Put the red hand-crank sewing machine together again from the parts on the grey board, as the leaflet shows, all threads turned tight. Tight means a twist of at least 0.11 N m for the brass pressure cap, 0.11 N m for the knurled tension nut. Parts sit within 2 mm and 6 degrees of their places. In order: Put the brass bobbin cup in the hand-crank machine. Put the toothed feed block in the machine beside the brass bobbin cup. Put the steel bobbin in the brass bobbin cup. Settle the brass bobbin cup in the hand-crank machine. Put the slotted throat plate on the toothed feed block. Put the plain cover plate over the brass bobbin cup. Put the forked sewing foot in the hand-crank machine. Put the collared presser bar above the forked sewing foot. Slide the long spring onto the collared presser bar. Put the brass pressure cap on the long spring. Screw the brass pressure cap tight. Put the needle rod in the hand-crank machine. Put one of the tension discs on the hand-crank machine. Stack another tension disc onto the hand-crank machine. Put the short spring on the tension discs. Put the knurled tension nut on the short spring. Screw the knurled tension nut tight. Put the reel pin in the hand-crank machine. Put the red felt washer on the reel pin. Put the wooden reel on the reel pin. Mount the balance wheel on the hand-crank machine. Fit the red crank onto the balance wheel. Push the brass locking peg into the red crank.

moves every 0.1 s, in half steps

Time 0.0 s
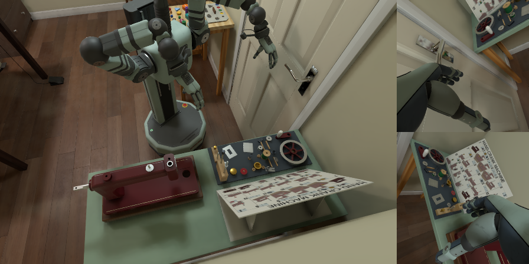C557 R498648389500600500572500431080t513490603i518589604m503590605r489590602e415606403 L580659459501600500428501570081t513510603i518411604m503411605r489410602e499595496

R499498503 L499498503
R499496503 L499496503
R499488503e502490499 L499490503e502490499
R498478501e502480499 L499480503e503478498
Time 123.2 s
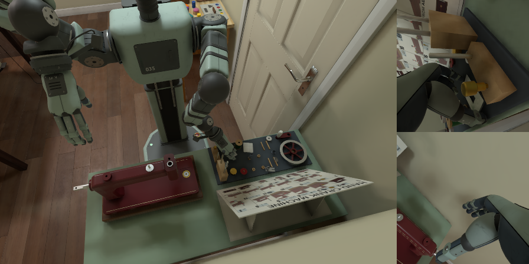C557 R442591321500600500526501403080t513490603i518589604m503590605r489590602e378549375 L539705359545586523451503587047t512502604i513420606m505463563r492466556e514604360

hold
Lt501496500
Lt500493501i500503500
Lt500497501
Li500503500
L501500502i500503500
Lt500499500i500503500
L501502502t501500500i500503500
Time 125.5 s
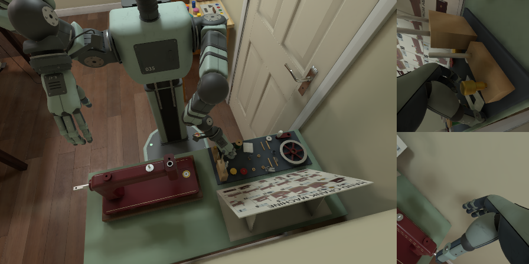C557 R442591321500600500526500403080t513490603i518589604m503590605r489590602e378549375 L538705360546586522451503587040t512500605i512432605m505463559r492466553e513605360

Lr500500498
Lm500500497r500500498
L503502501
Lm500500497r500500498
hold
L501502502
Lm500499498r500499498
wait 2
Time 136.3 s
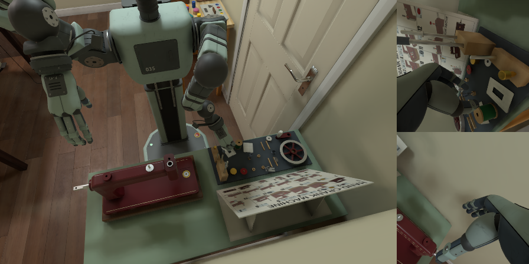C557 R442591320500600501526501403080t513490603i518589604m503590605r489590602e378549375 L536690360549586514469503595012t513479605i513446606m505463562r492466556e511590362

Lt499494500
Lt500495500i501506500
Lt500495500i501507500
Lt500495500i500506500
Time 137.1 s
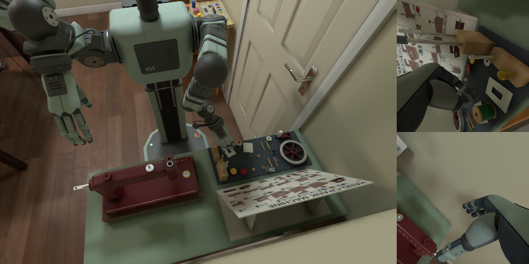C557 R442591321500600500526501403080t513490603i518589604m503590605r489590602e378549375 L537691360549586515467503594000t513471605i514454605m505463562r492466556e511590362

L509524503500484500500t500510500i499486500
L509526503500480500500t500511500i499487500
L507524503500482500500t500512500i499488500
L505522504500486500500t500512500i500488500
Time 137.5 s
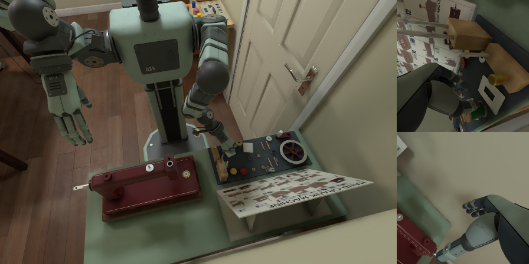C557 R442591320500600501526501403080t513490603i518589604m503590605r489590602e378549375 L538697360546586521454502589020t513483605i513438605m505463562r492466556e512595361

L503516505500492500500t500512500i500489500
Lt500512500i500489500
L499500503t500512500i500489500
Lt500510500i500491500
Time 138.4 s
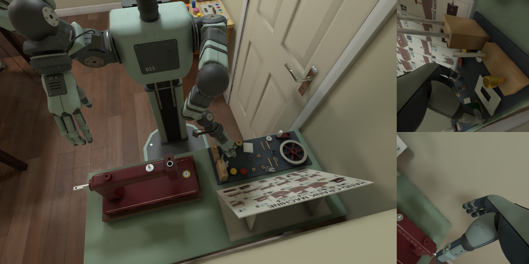C557 R442591321500600500526501403080t513490603i518589604m503590605r489590602e378549375 L538698360546586522452502588048t513502605i513420606m505463562r492466556e512597361

hold
hold
L501502504
L502506506498498501500
L503508505
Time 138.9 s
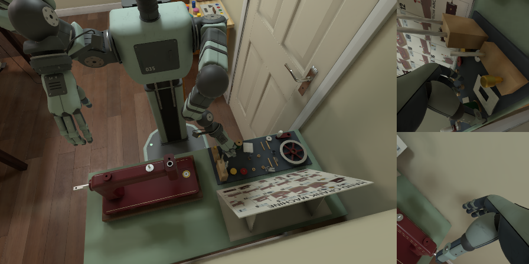C557 R442591321500600500526501403080t513490603i518589604m503590605r489590602e378549375 L538699361545586522452503587048t513502605i513420606m505463562r492466556e512598361

L503508505
L503508505
L503510505
L504510507
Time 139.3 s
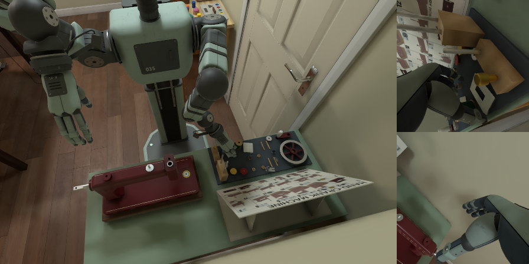C557 R442591321500600500526501403080t513490603i518589604m503590605r489590602e378549375 L539702361545586522452503587048t513502605i513420606m505463562r492466556e512600360

L504508507
L502508506
L502510506
L503508505
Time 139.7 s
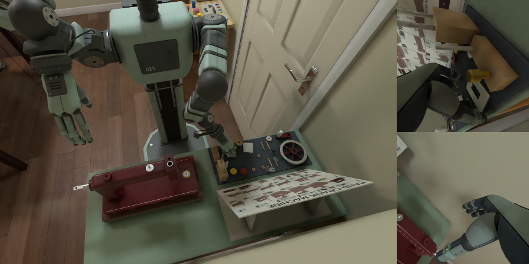C557 R442591321500600500526501403080t513490603i518589604m503590605r489590602e378549375 L539704362545586522452503587048t513502605i513420606m505463562r492466556e512603360

L502506503
L501504502
L501504502
L499504503
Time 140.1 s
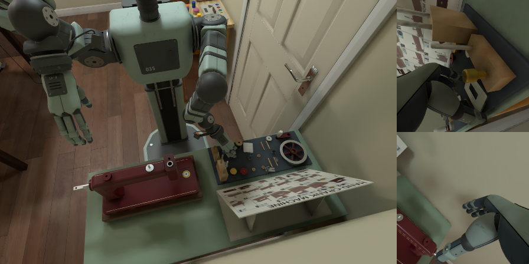C557 R442591321500600500526501403080t513490603i518589604m503590605r489590602e378549375 L539705362545586522452503587048t513502605i513420606m505463562r492466556e512604360

L499504503
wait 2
Lt500501500
Lt500498500i500503500
Lt500497500i500504500
Li500504500
Lt500498500i500504500
Lt500498500i500504500
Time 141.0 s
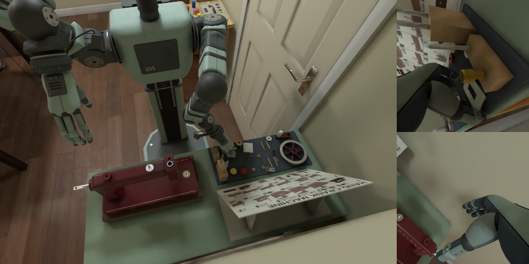C557 R442591321500600500526501403080t513490603i518589604m503590605r489590602e378549375 L539705362545586522452503587042t513499605i512425605m505463562r492466556e512604360

Lt500497500i500504500
L502502503i500504500
Li500504500
L502502503498498501500t500498500i500505500
Lt500497500
L502502503500500500500
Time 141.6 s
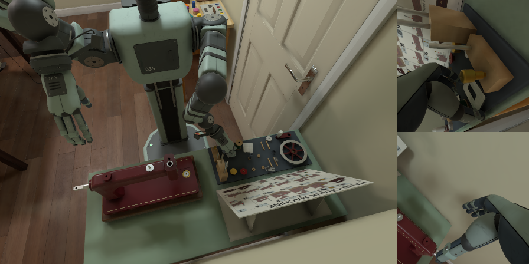C557 R442591321500600500526501403080t513490603i518589604m503590605r489590602e378549375 L539705362545587522451503587039t512497605i512428605m505463562r492466556e512605360

Li501500500
Lt501497500
hold
L501502502t501497500
Lt500496500
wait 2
L501500502t501498500i501504500
Lt501494500i501509500m500500498r500500498
L501502502t501493500m500500497
Lt501492500r500500497
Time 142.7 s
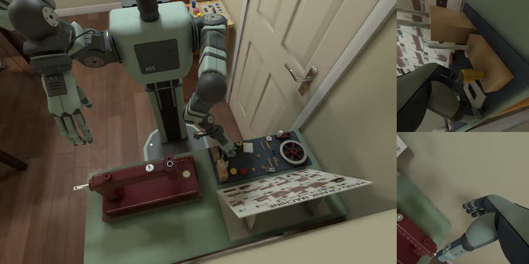C557 R442591320500600501526501403080t513490603i518589604m503590605r489590602e378549375 L539705362545586522451503587036t512495604i512430605m505463560r492466554e512605360

Li501508500m500500497
Lt501492500m500500497r500500498
L501502502t501491500i501507500r500500498
L501494502
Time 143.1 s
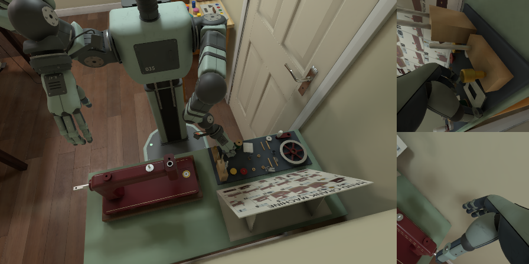C557 R442591321500600500526500403080t513490603i518589604m503590605r489590602e378549375 L539705362545586522451504587032t511492604i512433605m505463557r492466552e512605360

L501480502500502500500
L499462503500508500500t502494499i501506499m500500498r500499498
L496444501500514500500t501490499i501510499
L487430499500522500500t501490499i501510499m500500498r500499498
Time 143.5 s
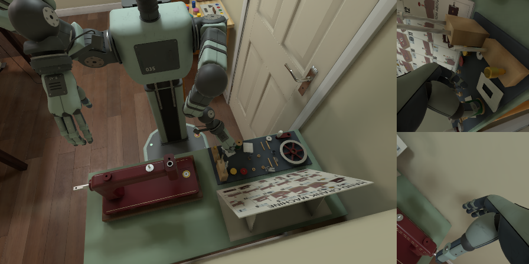C557 R442591320500600501526501403080t513490603i518589604m503590605r489590602e378549375 L538696362547586518458503591016t513482604i514443605m506463555r492465550e511597361

L481430496500526500500t499501501i499499501m500500507r500501506
L488458496500516500500t499501501i499498501
Lt499499501i499501501
Lt500495500i500505500
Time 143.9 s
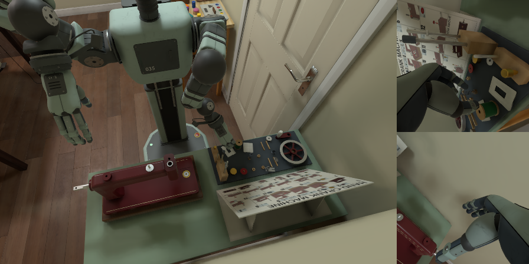C557 R442591321500600500526500403080t513490603i518589604m503590605r489590602e378549375 L536688361548586514468503595014t512480605i513444606m506463562r492466555e510588363

L501500502t500494500i500506500
Lt500494500i500506500
Lt500495500i500506500
Lt500495500i501506500
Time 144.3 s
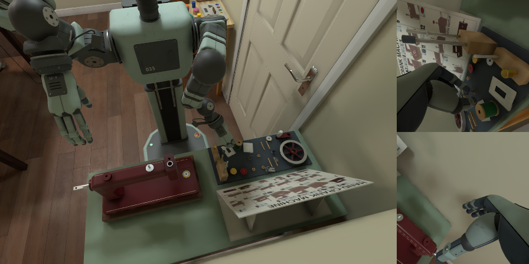C557 R442591321500600500526501403080t513490603i518589604m503590605r489590602e378549375 L536688361548586514467503594004t513474605i513451606m506463563r492466556e510588363

Lt500495500i501506500
Lt500495500i501506500
L504502502t500499500i500501500
L508512502500494500500t500504500i499492500
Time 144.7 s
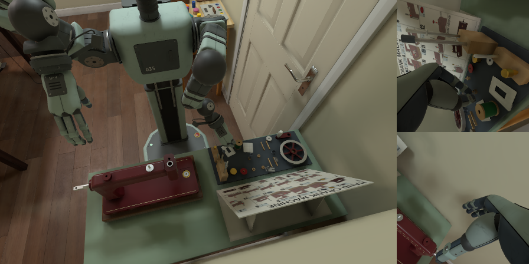C557 R442591320500600500526501403080t513490603i518589604m503590605r489590602e378549375 L536689360548586514467503594000t513470605i514456606m506463563r492466556e510588363

L514524503500488500500t500508500i499487500
L515530504500484500500t500511500i499486500
L513532506500482500500t500512500i499487500
L508530509500484500500t500512500i500488500
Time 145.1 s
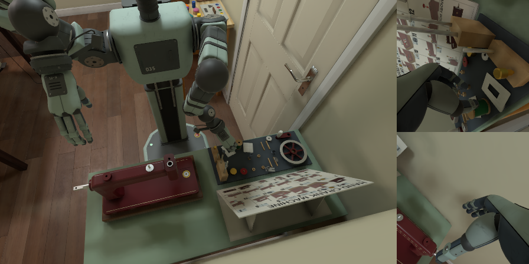C557 R442591320500600501526501403080t513490603i518589604m503590605r489590602e378549375 L539695361546586520455503589017t513481605i513440606m506463563r492466556e512594361

L506526508500488500500t500512500i500488500
L502516506t500512500i500488500
L501506504500498500500t500512500i500488500
Lt500511499i500489499
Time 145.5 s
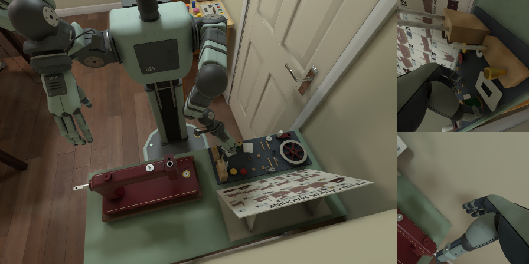C557 R442591321500600500526501403080t513490603i518589604m503590605r489590602e378549375 L540698362546586523452503587039t512495605i513425606m506463563r492466556e512597361

hold
L501498502
L501498502496500505500t500502500i500499500
L499498503493500512500
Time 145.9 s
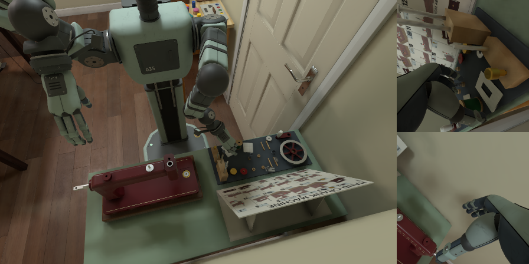C557 R442591320500600501526501403080t513490603i518589604m503590605r489590602e378549375 L539698362543588521452503587047t513501604i513420605m506463563r492466556e512597361

L499498503491500518500
L499498503487500521500
L501498504487500523500
L501498504484500527500
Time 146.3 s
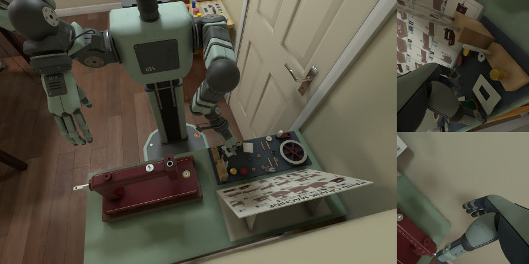C557 R442591321500600501526501403080t513490603i518589604m503590605r489590602e378549375 L539698362528595512451503587047t512501604i513420605m506463563r492466556e519594361

L502498503483500528500
L501500504484500527500
L501498504487500523500
L499498503487500521500
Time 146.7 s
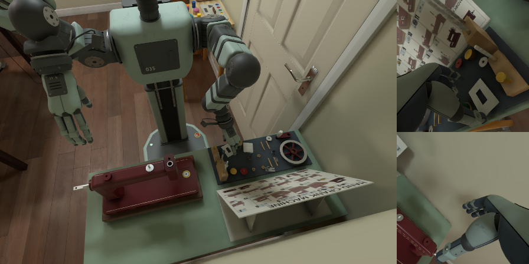C557 R442591321500600500526501403080t513490603i518589604m503590605r489590602e378549375 L538698362509600501451503587047t512501604i513420605m506463563r492466556e532591364

L499500503491500516500
L499500503493500512500
hold
L498498504499500503500
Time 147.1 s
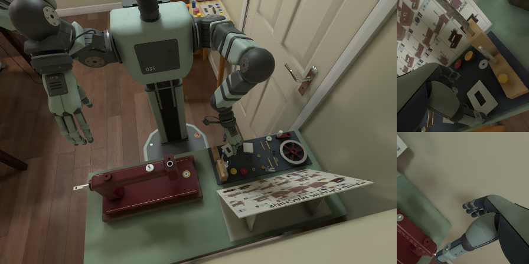C557 R442591321500600500526501403080t513490603i518589604m503590605r489590602e378549375 L538699362502600497451503587047t512501604i513420605m506463563r492466556e542590367

hold
hold
hold
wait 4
L499502503
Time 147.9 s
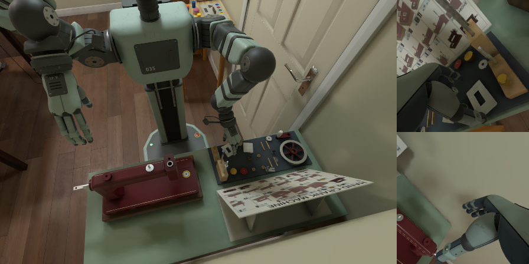C557 R442591321500600500526501403080t513490603i518589604m503590605r489590602e378549375 L538698362502600497451503587047t512501604i513420605m506463563r492466556e542589368

L499506503
L499508503
L498510501
L498510501
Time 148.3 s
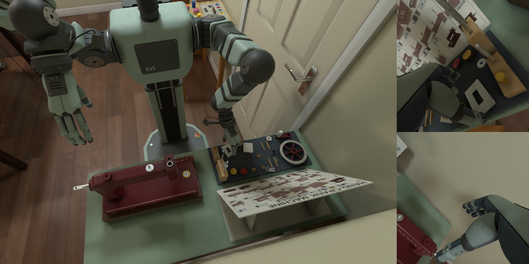C557 R442591321500600500526501403080t513490603i518589604m503590605r489590602e378549375 L538700362502600498451503587047t512501604i513420605m506463563r492466556e542591367

L499508503
L499508503
L499510503499498498500
L499510503
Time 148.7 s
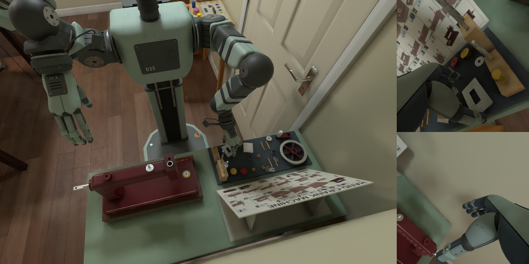C557 R442591321500600500526501403080t513490603i518589604m503590605r489590602e378549375 L538703362502600497450504587047t512501604i513420605m506463563r492466556e542594366

L498510501500500500500
L499510503
L499506503
L499504503
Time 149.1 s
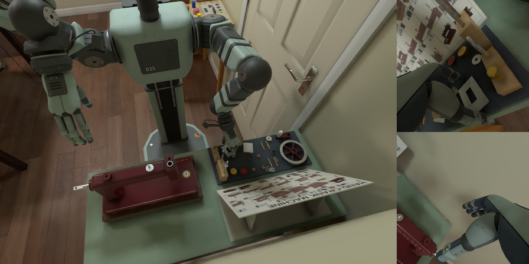C557 R442591321500600500526501403080t513490603i518589604m503590605r489590602e378549375 L538705362502600497450503587047t512501604i513420605m506463563r492466556e542596366

hold
L499502503
L499504503
hold
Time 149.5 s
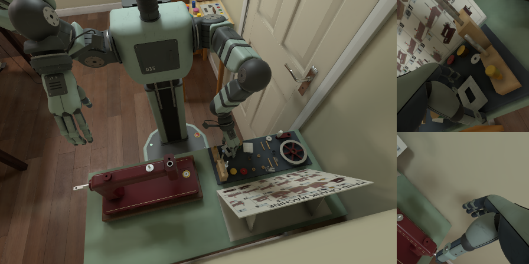C557 R442591321500600500526501403080t513490603i518589604m503590605r489590602e378549375 L538706362502600497450503587047t512501604i513420605m506463563r492466556e542597366

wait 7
Lt500497500i500503500
Lt500495500i500506500
Lt500495500
Lt501500500i500506500
Lt500501500i500507500
hold
Li500507500
L499502503i500507500
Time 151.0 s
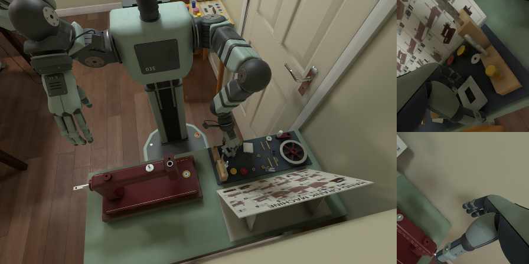C557 R442591321500600501526501403080t513490603i518589604m503590605r489590602e378549375 L538706362502600497450504587043t512500604i512427605m506463563r492466556e542597366

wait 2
L498500504i500506500
hold
L499502503t501496501i501503501
Lt501491501i501507500m500501498r500500498
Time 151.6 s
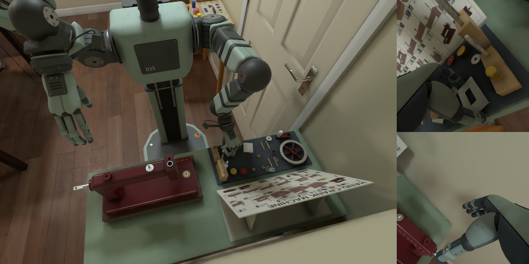C557 R442591321500600500526501403080t513490603i518589604m503590605r489590602e378549375 L538705362502600497450504587041t512500604i512430605m506463563r492466556e542597366

Lm500500497
Lt500492500i501507500r500500497
Li501507500m500500497
Lm500500497r500500498
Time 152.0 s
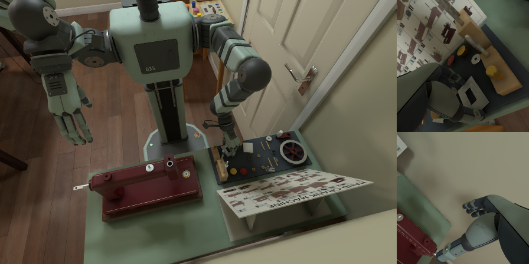C557 R442591321500600500526500403080t513490603i518589604m503590605r489590602e378549375 L538705362502600497450504587038t512497604i512431605m506463559r492466553e542597366

Lt501492500i501508499r500500498
hold
L499502503
Lm500500499r500499499
L498502501t500491500i500507500
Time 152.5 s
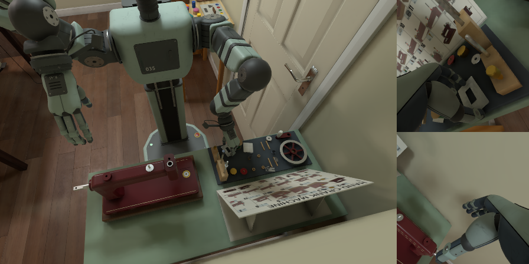C557 R442591321500600500526500403080t513490603i518589604m503590605r489590602e378549375 L538705362502600497450504587035t513496604i513434605m506463557r492466551e542597366

hold
hold
hold
L499490503
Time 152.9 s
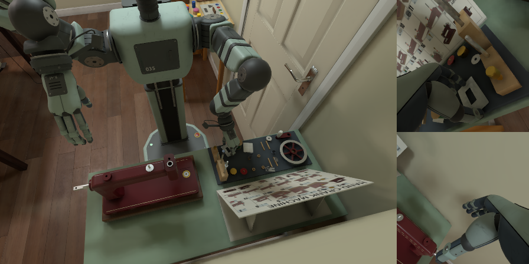C557 R442591321500600500526501403080t513490603i518589604m503590605r489590602e378549375 L538705362502600497450504587034t512495604i512434605m506463556r492465550e542597366

L499476503
L498458501t501492499i501508499m500500499r500500499
L493444500t501492499i501508499r500499498
L486436497t499500500i500498501m500500506r500501505
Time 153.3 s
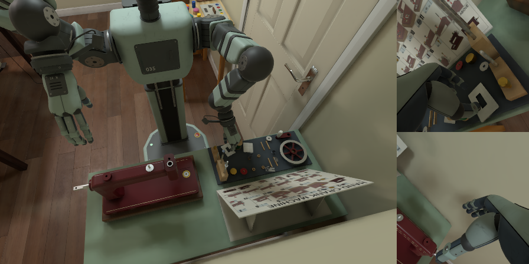C557 R442591321500600500526501403080t513490603i518589604m503590605r489590602e378549375 L537695362502600497450503587017t513484604i513445604m506463556r492465549e540588367

L487456499t499499500i499499501
Lt499497501i499501501
hold
Lt500495500i500505500
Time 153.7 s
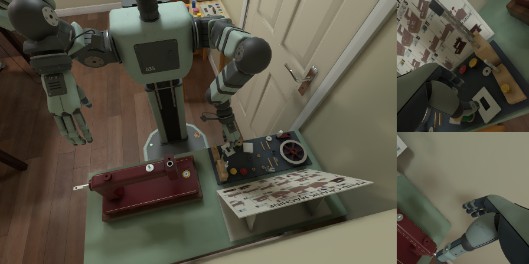C557 R442591320500600501526501403080t513490603i518589604m503590605r489590602e378549375 L536691361502600497450503587015t512482605i513444605m506463562r492466555e538583368

Lt500494500i500505500
Lt500494500i500505500
Li501505500
Lt500496500i501505500
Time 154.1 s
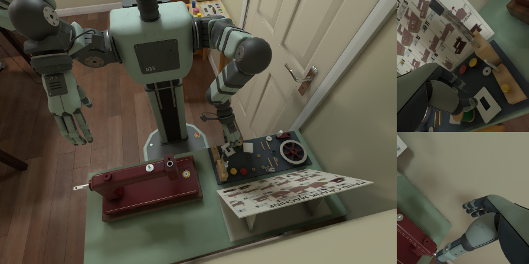C557 R442591321500600500526501403080t513490603i518589604m503590605r489590602e378549375 L536691361502600497450503587007t513476605i513450605m506463562r492466555e538583368

Lt500495500i501505500
Lt500495500i500505500
Lt500495500i500505500
Lt500495500i500505500
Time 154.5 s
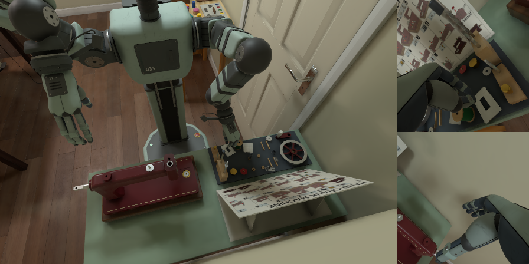C557 R442591321500600500526501403080t513490603i518589604m503590605r489590602e378549375 L536691361502600497450503587000t513470605i514455606m506463562r492466555e538583368

Li500502500
Lt500504502i500492502m499500506
Lt499519502i500476503m499494523
Lt500531501i504462501m499472539
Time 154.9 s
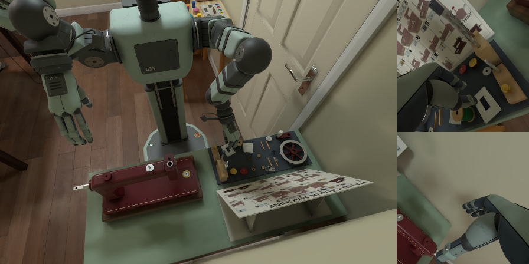C557 R442591321500600500526501403080t513490603i518589604m503590605r489590602e378549375 L536691361502600497450503587013t512478607i514443608m504462576r492466555e538583368

Lt501532498i503468498m501453536
Lt501526496i504478497m502457521
Lt500516496m500474505
Li503490497m500486500
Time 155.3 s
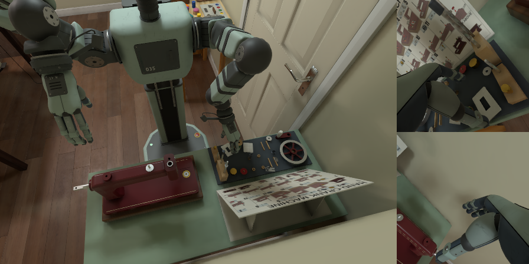C557 R442591321500600500526501403080t513490603i518589604m503590605r489590602e378549375 L536691361502600497450503587078t513508604i518419607m506417606r492466555e538583368

hold
hold
hold
hold
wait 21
